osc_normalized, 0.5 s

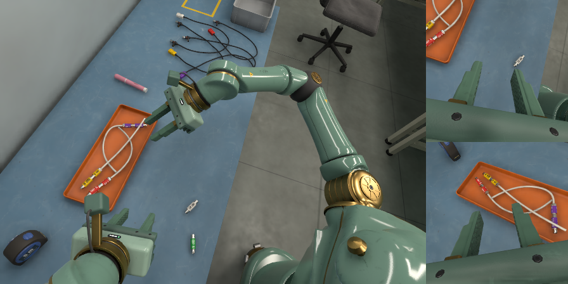R 682 -235 156, 61 49 -62, 63 -78 1, 40. L 619 -14 205, 2 -65 -76, -99 -12 8, 40. Camera 528 77 706, 1 -52 -86, -95 -28 16

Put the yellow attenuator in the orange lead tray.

done
